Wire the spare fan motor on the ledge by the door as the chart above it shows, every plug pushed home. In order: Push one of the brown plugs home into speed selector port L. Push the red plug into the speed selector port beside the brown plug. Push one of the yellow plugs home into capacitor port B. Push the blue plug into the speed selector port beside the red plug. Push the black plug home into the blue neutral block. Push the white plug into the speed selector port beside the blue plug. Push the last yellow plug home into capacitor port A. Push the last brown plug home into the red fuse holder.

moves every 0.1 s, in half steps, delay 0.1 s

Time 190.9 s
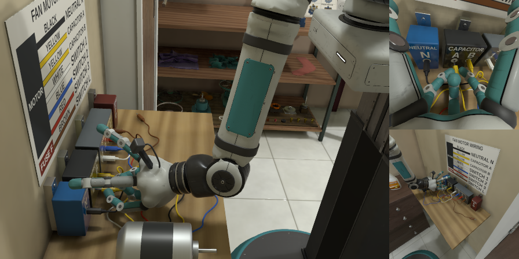C533 R466626389410538521542561568090t500381627i612464629m508518649r512483593l490503642e546506400

R495498503
R495498503
R497498501
hold
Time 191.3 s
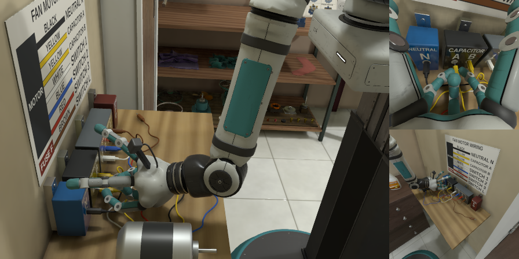C533 R465627389410538521542560568090t500381627i612464629m508518649r512483593l490503642e546507400

Rm497498499l503501498
Rm495498498l505502496
Rm494497498l507503496
Rm493497498l507503495
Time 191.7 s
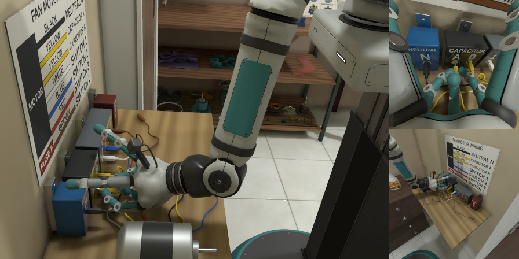C533 R464627388410538521542560568090t500381627i612464629m507518648r512483593l490503642e546507400

Rm493496497l508503495
Rm492495497l508503494
hold
R506498502
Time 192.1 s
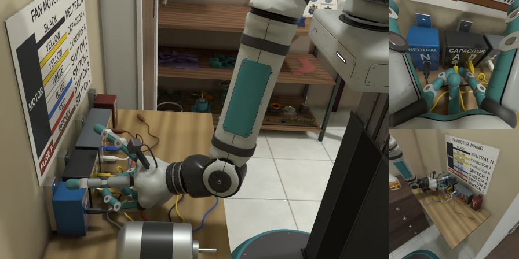C533 R464627388410538521542560568090t500381627i612464629m505518649r512483593l493504641e546507400

R516498503m496497498
R529498503498500499500
R537498501496498499500
R544498501493498496500
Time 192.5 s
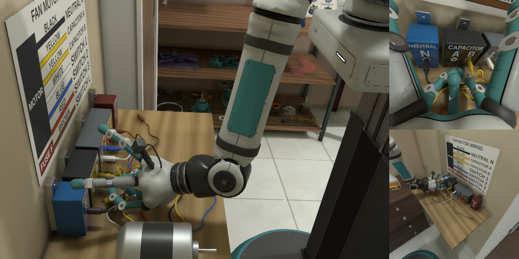C533 R467627389410538521542561568088t500381627i612464629m502516648r512483593l496505638e547506399

R544498501490498493500
R544500501488498492500
R544500499486498491500
R542502499487498490500
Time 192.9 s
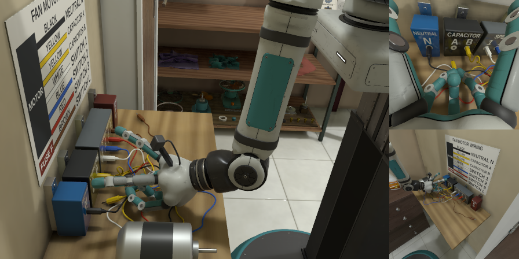C533 R477627388412544516543563564088t500381627i612464629m502516648r512483593l496505638e550501398

R540508500487498490500
R538514499487498490500
R532520499488498490500
R523524501492498493500
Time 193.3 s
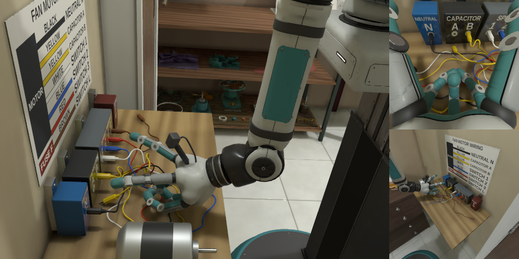C533 R486630387415552510547566558088t500381627i612464629m501516648r512483593l496505638e553497398

R515522500493498496500
R508516500
hold
hold
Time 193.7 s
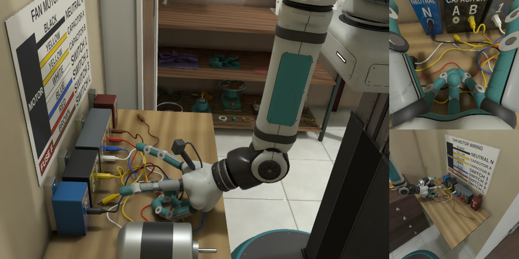C533 R489634387417555506549567555087t500381627i612464629m502515647r512483593l496504638e553499397

hold
R496476505501496498500
R491454508501492498500
R477444514498490499500
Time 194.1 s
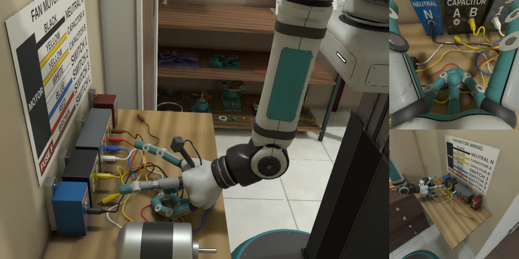C533 R488631387417556505549567556088t500381627i612464629m501516648r512483593l496504638e552497398

R464448516500488500500
R462462513500490500500
R472478510
R486490506500498500500
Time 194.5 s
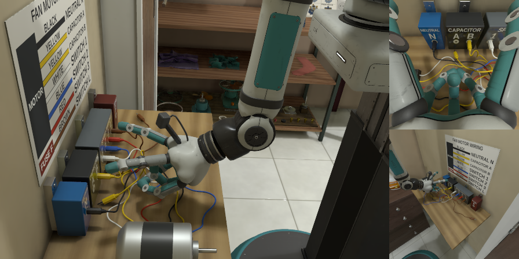C533 R481622390417556498545567560088t500381627i612464629m501516647r512483593l497504638e550488406

hold
R501496503
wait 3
Rm511499501l490491507
hold
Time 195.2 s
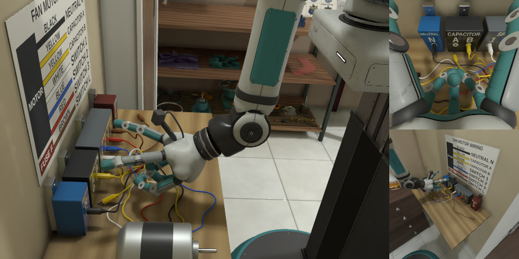C533 R480622390418557498544567560088t500381627i612464629m501516647r512483593l497504638e549487408

Rm510500501l490492507
Rm503501499l491496504
Rm500500498
hold
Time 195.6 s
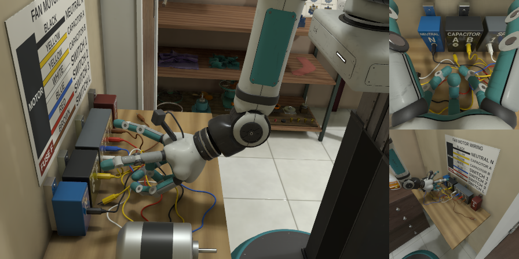C533 R480622390417556498544567560090t500381627i612464629m511515648r512483593l486496645e549487408

hold
hold
hold
R488504505499496502500
R473510506499492504500
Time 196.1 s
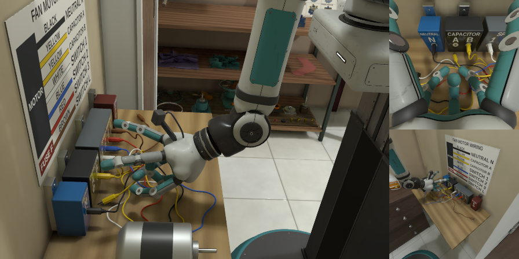C533 R480622390417556498544567560089t500381627i612464629m510514646r512483593l482495647e549487408

R469514507499490504500
R471518506499490502500
R474522504499490502500
R477526506500490500500
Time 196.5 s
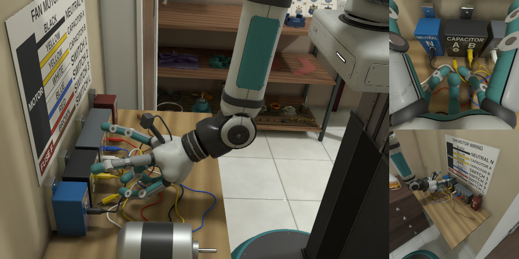C533 R473625390417555492539568563089t500381627i612464629m510515646r512483593l482495647e544492410

R484528505501492498500
R488530505499494497500
R493526502499496497500
R495518503
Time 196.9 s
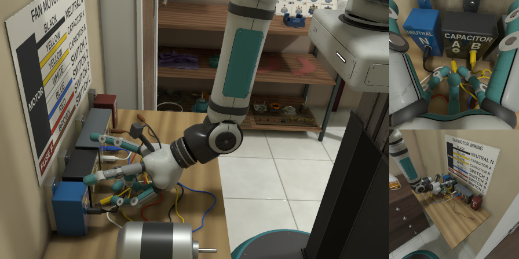C533 R469632391418555487535567565089t500381627i612464629m510514646r512483593l482495647e539498412

R499508502500498500500
hold
hold
R501500504499492502500
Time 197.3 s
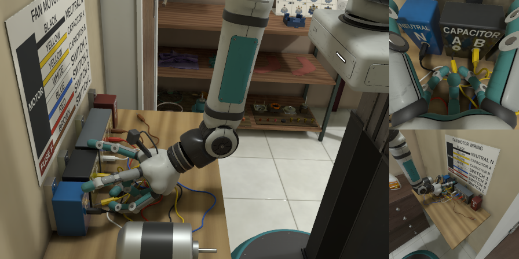C533 R468635391418556486535567565089t500381627i612464629m510514646r512483593l482494647e538500413

R498504506497482501500
R496506507497480501500
R498504508497482503500l500501500
R501502504497488501500
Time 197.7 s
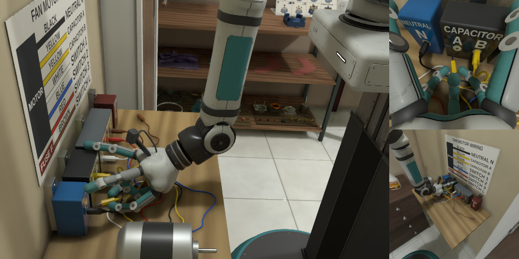C533 R467635391419555479529568567089t500381627i612464629m510514646r512483593l482494647e535501416

hold
hold
R500500500499498502500
R497500501
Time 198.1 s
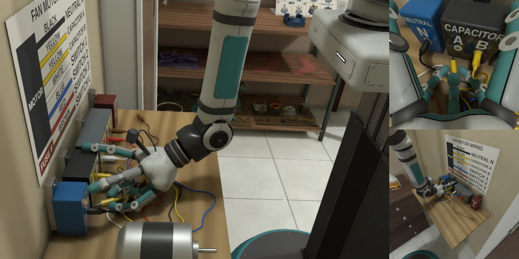C533 R467636391421554473524569568089t500381627i612464629m510514646r512483593l483492646e534502418

Rm500501501
hold
hold
Rl508505497
Rm496495500l511506493
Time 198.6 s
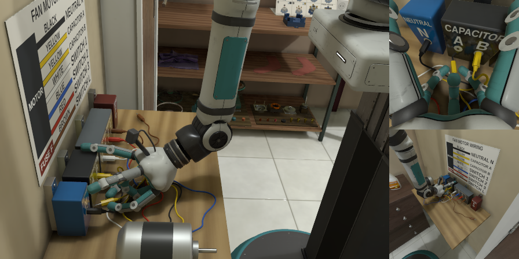C533 R467636391420554472523569568089t500381627i612464629m510514646r512483593l484493646e533502419

Rm493491495l511506493
Rl511505493
Rl510506492
hold
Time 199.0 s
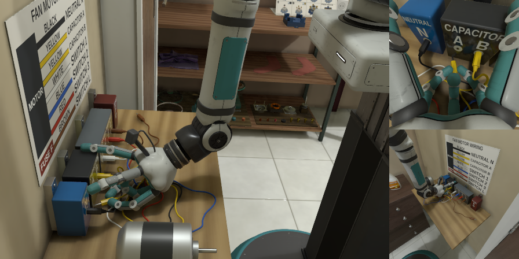C533 R466636391421554472523569568086t500381627i612464629m509510646r512483593l491496642e533502419

Rm494496496
Rl509506493
hold
Rl508505494
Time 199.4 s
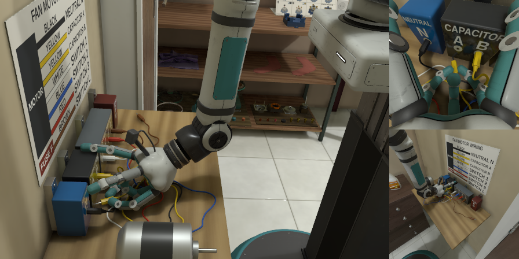C533 R466636391420554472523569568087t500381627i612464629m510510646r512483593l492496641e533502419

hold
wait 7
R503498503502504501500
R506498506504510501500
R506498506506514500500
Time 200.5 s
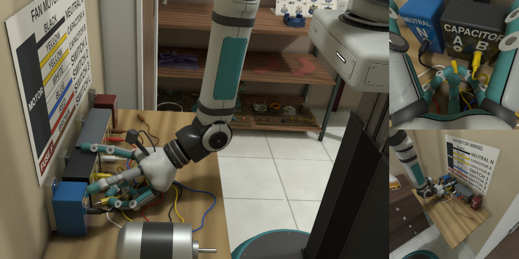C533 R467636391420554473523569569087t500381627i612464629m510510646r512483593l492496641e533502418

R506498506506516500500
R504498508506516502500
R504498508506514502500
R505498506504510501500
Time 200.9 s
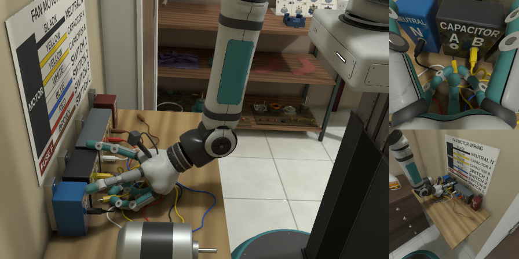C533 R467636393418554485531566568087t500381627i612464629m510510646r512483593l492496641e536502414

R503496505502506501500
hold
hold
hold
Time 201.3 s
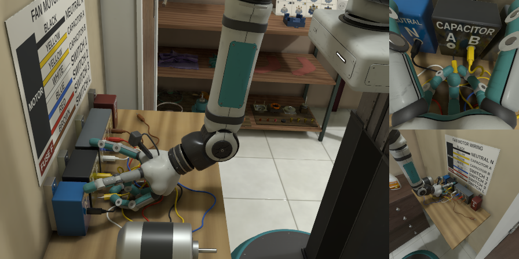C533 R468636394417554490534565568087t500381627i612464629m510510646r512483593l492496641e537502412

Rm503505500l494498500
hold
Rm504505500
Rm504505501l494499500
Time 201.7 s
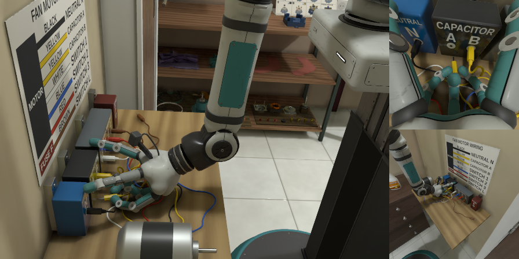C533 R468636394417554490534565568088t500381627i612464629m511513645r512483593l490495641e537502412

Rm501502501l491498504
Rl494499504
Rm499500501l497500503
Rl499501502
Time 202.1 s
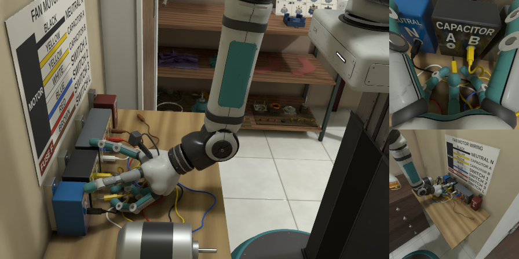C533 R468636394417554490534565568091t500381627i612464629m513517646r512483593l483493643e537502412

Rm499500500l498501502
Rl498501503
Rm499500500l497500503
hold
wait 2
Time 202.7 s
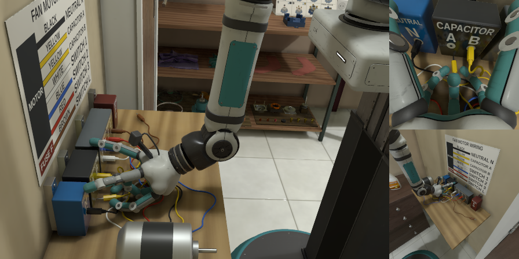C533 R468636394417554490534565568091t500381627i612464629m512517647r512483593l484493645e537502412

R499500504499498497500
R496500505499496497500
R496502505
R499504504498498499500
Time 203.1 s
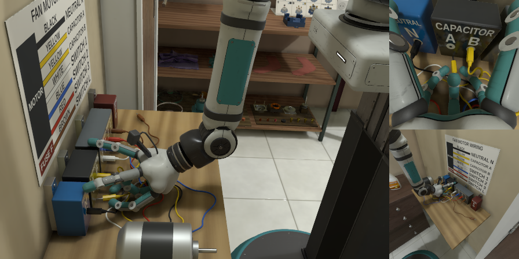C533 R467636394418555488534565568091t500381627i612464629m512516647r512483593l483493646e537502414

hold
Rm499502501
Rm499504501
Rm498505502
Rm499504501l505504500
Rm499502501l511506493
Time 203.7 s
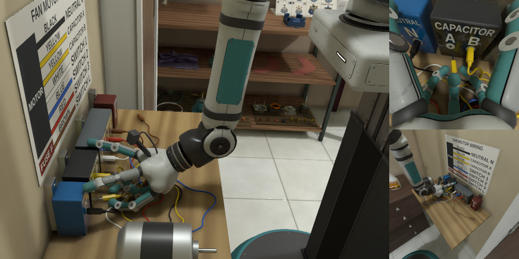C533 R467636394418555487533565568090t500381627i612464629m512515646r512483593l483492646e536502414

Rm495495499l511506493
Rm492491494l511506493
Rl510505492
Rl510505492
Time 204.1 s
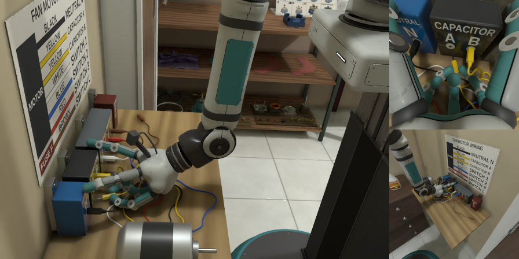C533 R467637394418556487533565568088t500381627i612464629m511512646r512483593l493496641e536502414

Rm494495496l510506492
hold
hold
Rl508507493
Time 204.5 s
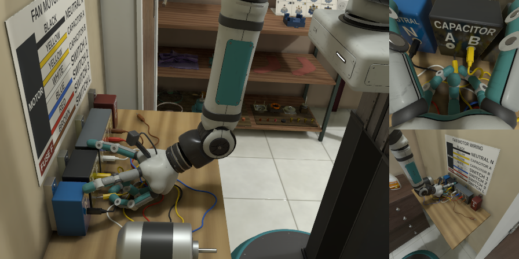C533 R467637394418556487534565568088t500381627i612464629m510511645r512483593l494496640e536502414

hold
hold
hold
hold
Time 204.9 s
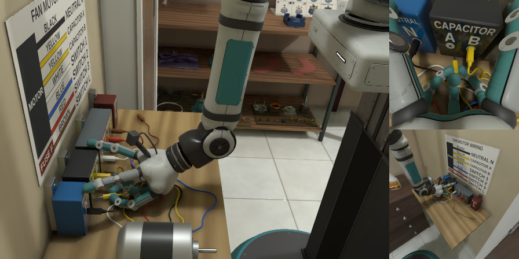C533 R467637394418556487534565568088t500381627i612464629m511511645r512483593l494496640e536502414

hold
Rm500499500l494498500
Rm500499500
Rm500499500
Rm500501500l494499500
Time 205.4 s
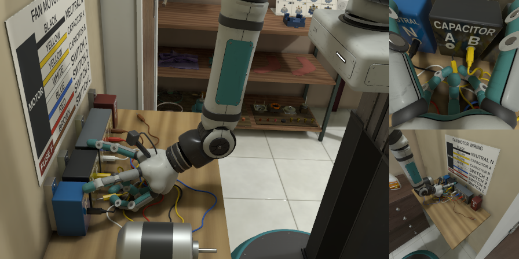C533 R467637394418556487534565568087t500381627i612464629m511511645r512483593l490495640e536502414

Rm500501500l492498502
Rl494498502
hold
Rl497500503
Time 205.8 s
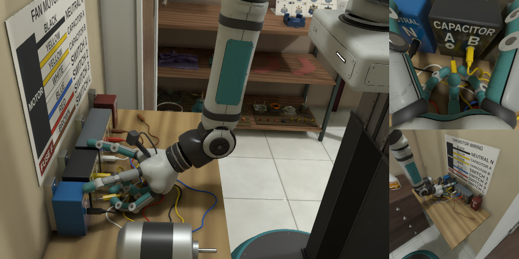C533 R467637394418556487534565568088t500381627i612464629m511512645r512483593l485493640e536502414

Rl501502502
Rl503503501
Rl503503501
Rl502503501
Rl500502502
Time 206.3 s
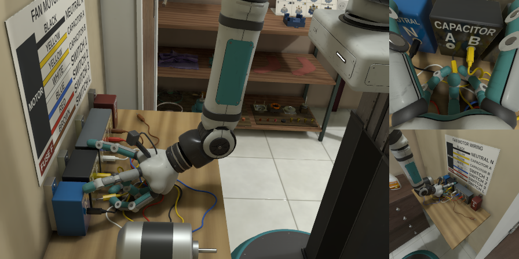C533 R467637394418556487533565568088t500381627i612464629m511512645r512483593l487494642e536502414

Rm495496500l499501502
Rl498501503
Rm496497500l497501503
Rm496498500l497502503
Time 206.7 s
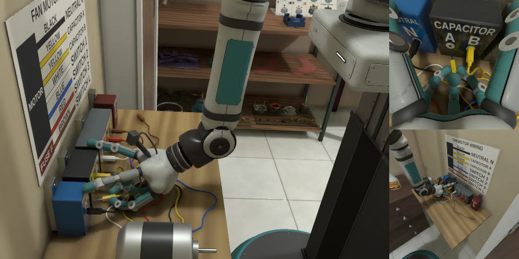C533 R467637394418556487534565568086t500381627i612464629m508509646r512483593l488494644e536502414

Rm495498500l495503503
Rm494498500l494504503
Rm495499500l491505503
Rm496500499l490506503
